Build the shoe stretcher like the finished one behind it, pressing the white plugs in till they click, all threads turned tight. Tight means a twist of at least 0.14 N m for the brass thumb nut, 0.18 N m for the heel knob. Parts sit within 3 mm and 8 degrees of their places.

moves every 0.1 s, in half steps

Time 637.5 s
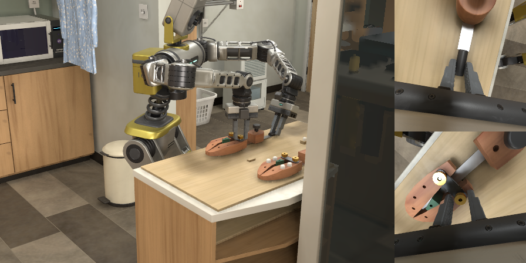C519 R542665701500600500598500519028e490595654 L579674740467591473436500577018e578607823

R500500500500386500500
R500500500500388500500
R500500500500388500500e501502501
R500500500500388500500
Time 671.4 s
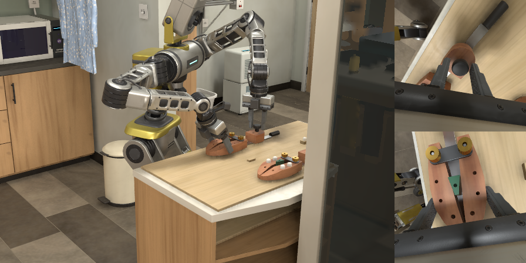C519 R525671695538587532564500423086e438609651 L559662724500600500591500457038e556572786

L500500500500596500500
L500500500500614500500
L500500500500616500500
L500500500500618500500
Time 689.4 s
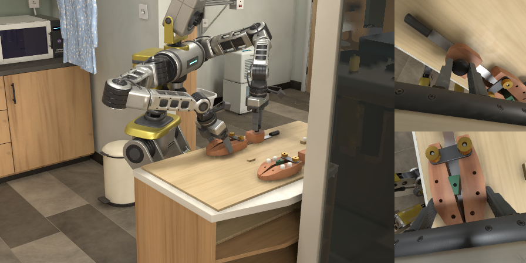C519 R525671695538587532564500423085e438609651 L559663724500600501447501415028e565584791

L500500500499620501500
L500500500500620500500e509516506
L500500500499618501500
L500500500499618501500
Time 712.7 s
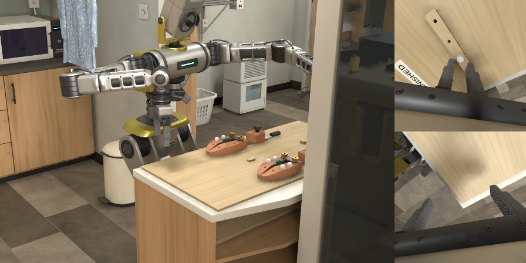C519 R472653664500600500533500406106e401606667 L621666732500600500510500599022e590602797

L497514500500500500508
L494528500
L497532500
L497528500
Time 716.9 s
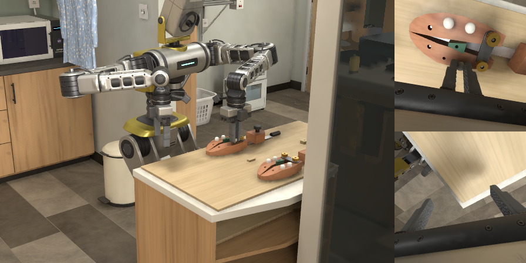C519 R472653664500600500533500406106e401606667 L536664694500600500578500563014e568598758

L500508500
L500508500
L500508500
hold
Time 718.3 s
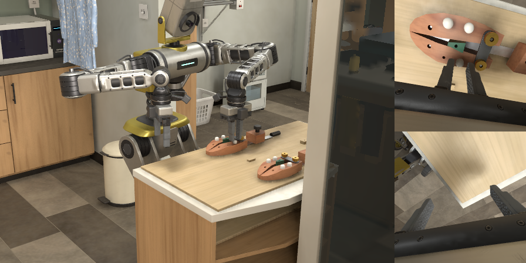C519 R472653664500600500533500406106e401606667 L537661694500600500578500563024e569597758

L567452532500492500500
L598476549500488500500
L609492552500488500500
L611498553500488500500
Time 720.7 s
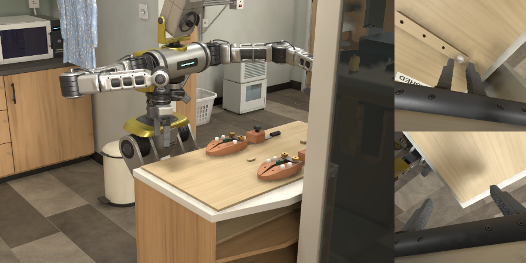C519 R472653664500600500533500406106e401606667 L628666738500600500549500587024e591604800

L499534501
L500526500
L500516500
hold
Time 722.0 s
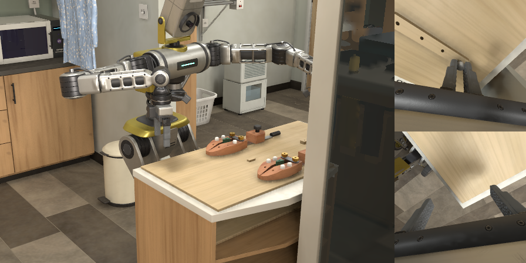C519 R472653664500600500533500406106e401606667 L628667738499600500549501587013e591603800

L443426472500506500500
L413450457501510499500
L395476447500512500500
L386496444501512501500
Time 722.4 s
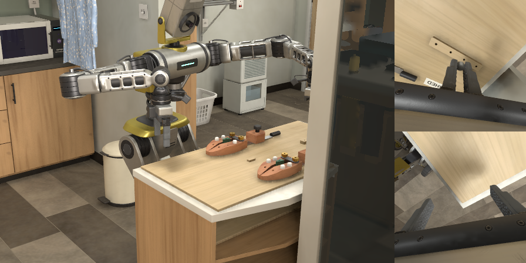C519 R472653664500600500533500406106e401606667 L611655730501600500555500584013e590597799

L385500443501512501500
L385500443500512500500e488488455
L385500443499514501500e484486448
L385502443499514501500
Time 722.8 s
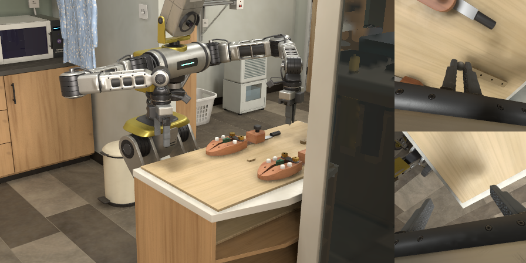C519 R472653664500600500533500406106e401606667 L589655719501600500561499579013e588595790

L385502443499512501500
L385500443500512500500
L386500444500514500500
L386500444499514501500
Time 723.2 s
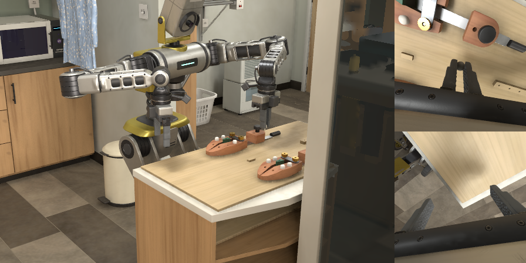C519 R472653664500600500533500406106e401606667 L561655705501600500570500572013e581594774

L385500443500512503500
L389502444500512500500e439500423
L395508447500512500500e436500431
L415520458499510501500
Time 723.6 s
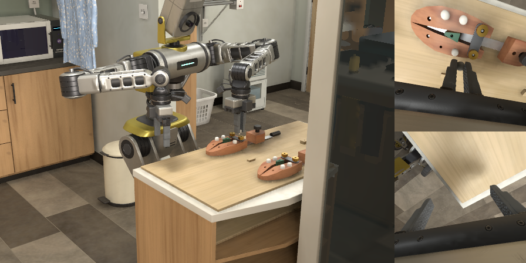C519 R472653664500600500533500406106e401606667 L537656693500600500576500565013e568595758

L445534474499506501500
L474532486
L491518494
hold
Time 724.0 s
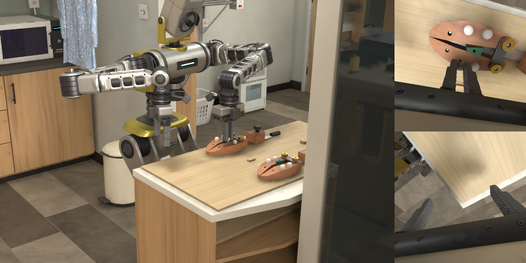C519 R472653664500600500533500406106e401606667 L529662689500600500578500563013e563598753

hold
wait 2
L501506499
L501512499
L500514500
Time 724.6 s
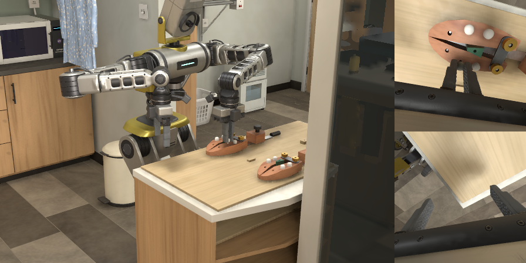C519 R472653664500600500533500406106e401606667 L530663689500600500578500563013e563599753

L500510500
L500508500
L500508500
L500508500
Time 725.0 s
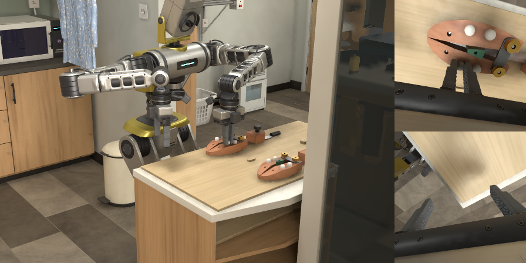C519 R472653664500600500533500406106e401606667 L530665689500600500578501563013e563600753

L500508500
hold
hold
L500500500500500500510
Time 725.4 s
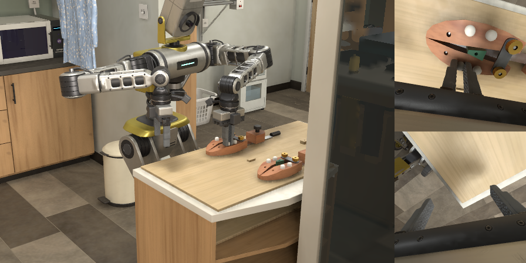C519 R472653664500600500533500406106e401606667 L530666689500600500578500563013e563600753

L500500500500500500509
hold
hold
L500498500
L500482500
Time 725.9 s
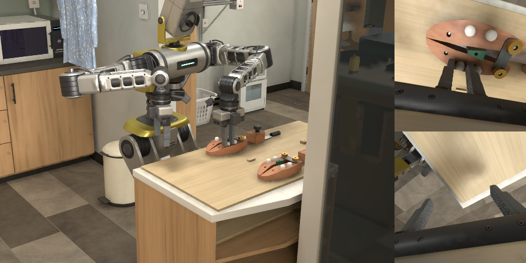C519 R472653664500600500533500406106e401606667 L530666689500600500578500563022e563600753

L499466501
L500474503
hold
L501500499
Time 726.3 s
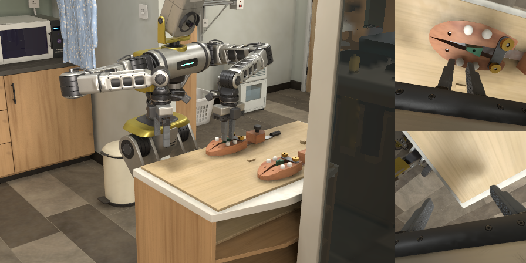C519 R472653664500600500533500406106e401606667 L530661690500600500578500563022e563598753

hold
L500500500500500500478
hold
L500500500
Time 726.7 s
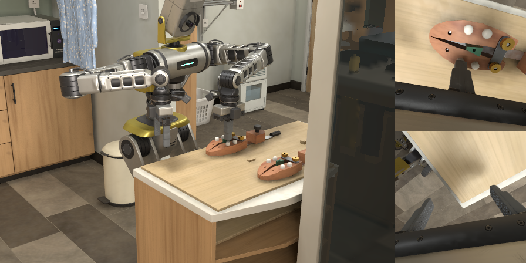C519 R472653664500600500533500406106e401606667 L530661690500600500578500563000e563598753

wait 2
L500502500
L500506500
L500514500
L500518500
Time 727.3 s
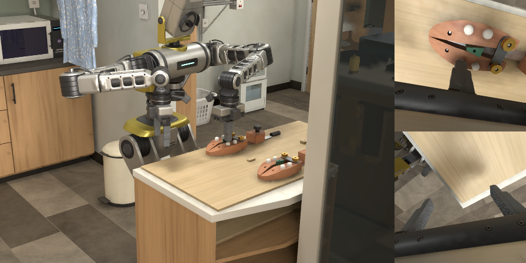C519 R472653664500600500533500406106e401606667 L530663689500600500578500563000e563598753

L500526500
L500534500
L500536500
hold
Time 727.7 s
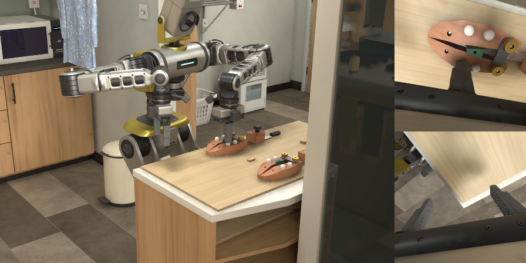C519 R472653664500600500533500406106e401606667 L530664689500600499578501563000e563599753

L500534500503502500500
hold
hold
L500504500
L501480501
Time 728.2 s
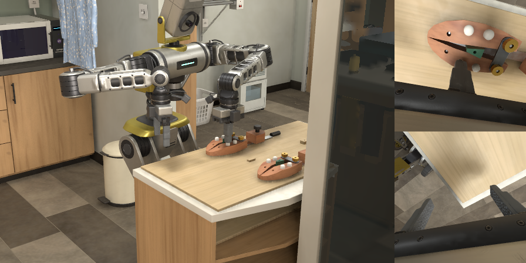C519 R472653664500600500533500406106e401606667 L530664690500600500578500562000e563599753

L511474508
L524484518
L531504522
L528514520
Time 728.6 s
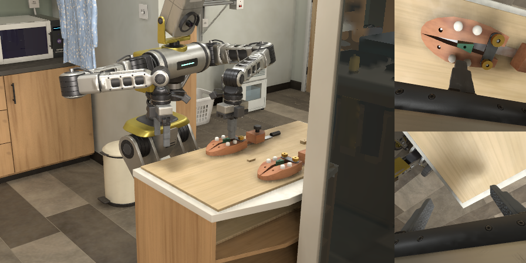C519 R472653664500600500533500406106e401606667 L534661693500600500578500562000e567597756

L516516513
L506518506
L501526501
L500532500
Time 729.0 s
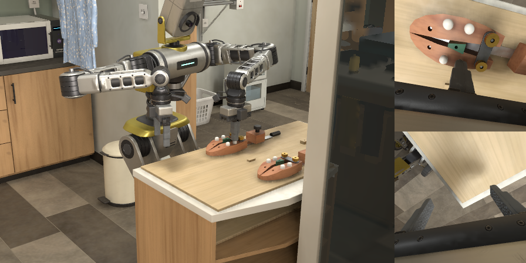C519 R472653664500600500533500406106e401606667 L536664694500600499578501562000e569599758

L500534500
hold
hold
hold
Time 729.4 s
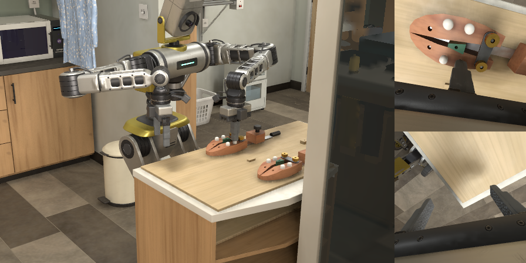C519 R472653664500600500533500406106e401606667 L536664694500600499578501562000e569599758

L500504500
L499480501
L487474516
L475482531
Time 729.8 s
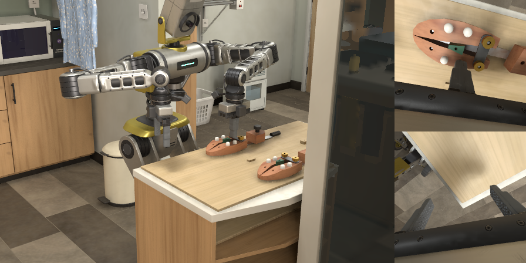C519 R472653664500600500533500406106e401606667 L534660697500600500578500562000e569597759

L471496538e509484511
L471502536e507486510
L469508537
L471514536
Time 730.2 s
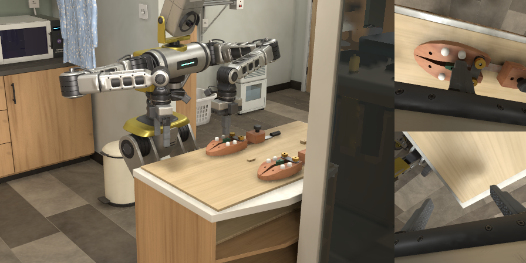C519 R472653664500600500533500406106e401606667 L528661705500600500578500562000e571595761

L483516523
L496520507
L500526500
L500532500
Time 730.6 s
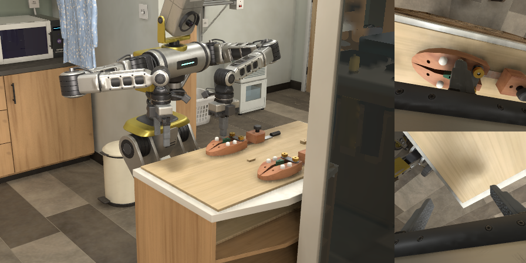C519 R472653664500600500533500406106e401606667 L526664706500600499578501562000e572596761

L500534500
hold
hold
hold
L500504500
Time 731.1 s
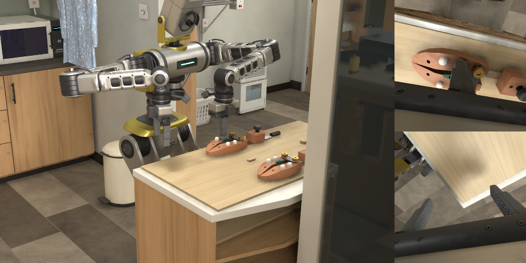C519 R472653664500600500533500406106e401606667 L526664706500600499578501562000e572596761

L499480499
L489474489
L477484480
L472504475
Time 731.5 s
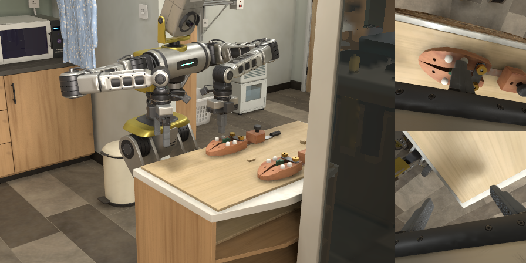C519 R472653664500600500533500406106e401606667 L524660704500600500578500562000e569594759

L474514478
L484518487
L494520494
L499526499
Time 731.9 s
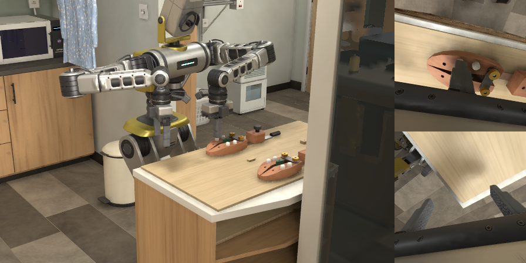C519 R472653664500600500533500406106e401606667 L520664701500600500578500562000e566596756

L500532500
L500534500
hold
hold
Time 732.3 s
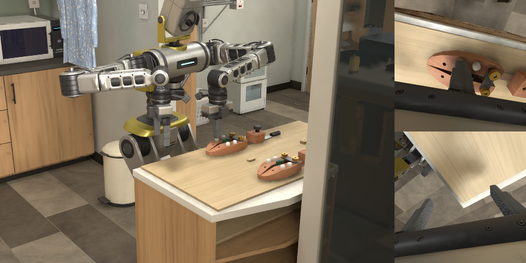C519 R472653664500600500533500406106e401606667 L520664701500600499578501562000e566597756

hold
L500502500
L500476500
L500470500
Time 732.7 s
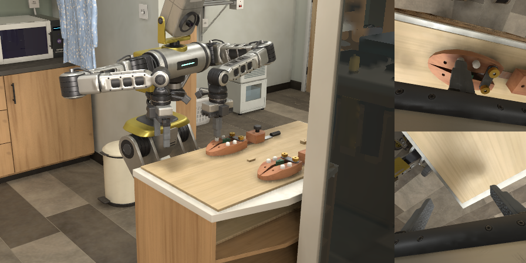C519 R472653664500600500533500406106e401606667 L520661701500600500578500562000e566596756

hold
hold
hold
L511470523500500500540
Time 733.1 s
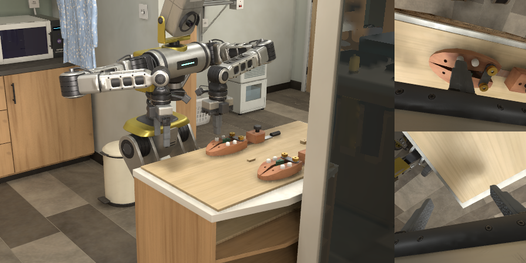C519 R472653664500600500533500406106e401606667 L520660701500600500578500562000e566595756

L522440547500500500540
L529422559500500500535e536448555
L529420559
L524430549
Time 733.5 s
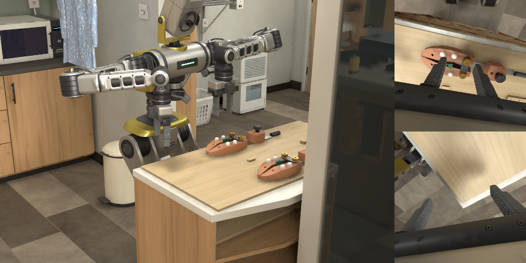C519 R472653664500600500533500406106e401606667 L526645712500600499578500562050e573585767

L519450538
L510474521
hold
hold
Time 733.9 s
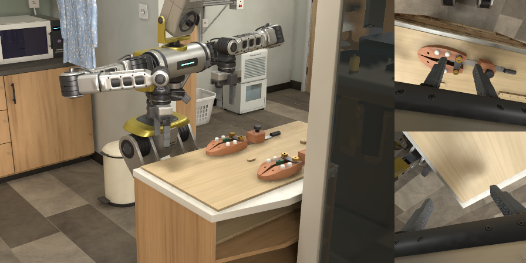C519 R472653664500600500533500406106e401606667 L528638717500600500578500562050e576582772

L500502500
hold
hold
hold
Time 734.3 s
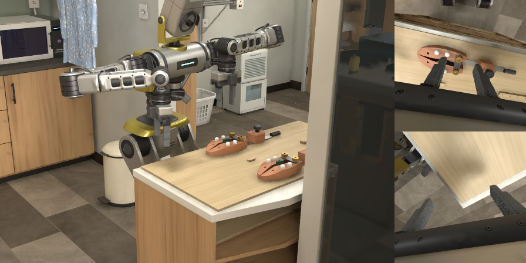C519 R472653664500600500533500406106e401606667 L528638718500600500578500562050e576582772

hold
hold
hold
hold
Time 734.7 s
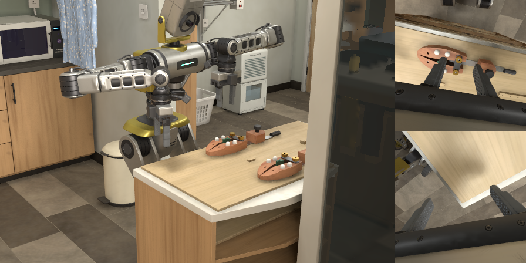C519 R472653664500600500533500406106e401606667 L528638718500600500578500562050e576582772

done
